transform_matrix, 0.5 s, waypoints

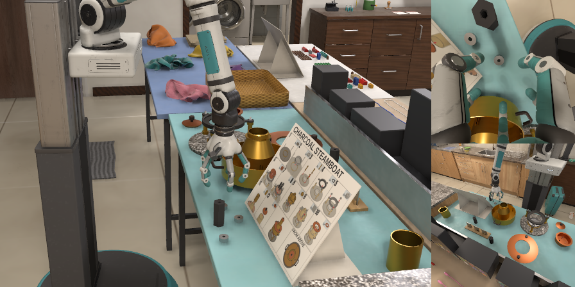R 437 -274 96, 0 1 -100, -25 97 1, 101, tips 0 -65 147, 52 -17 147, 33 45 147, -32 45 147, -53 -17 147. Base. Camera 325 -1762 847, 5 92 -39, 100 -5 2
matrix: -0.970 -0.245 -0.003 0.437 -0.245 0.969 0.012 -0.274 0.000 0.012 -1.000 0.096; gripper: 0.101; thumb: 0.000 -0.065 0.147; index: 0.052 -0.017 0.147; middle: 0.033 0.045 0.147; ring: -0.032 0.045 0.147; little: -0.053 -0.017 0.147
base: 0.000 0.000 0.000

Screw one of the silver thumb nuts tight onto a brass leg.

matrix: -0.955 -0.297 -0.001 0.439 -0.297 0.955 0.002 -0.304 0.000 0.002 -1.000 0.035; gripper: 0.062; thumb: 0.000 -0.046 0.147; index: 0.031 -0.010 0.147; middle: 0.020 0.027 0.147; ring: -0.019 0.026 0.147; little: -0.032 -0.010 0.147
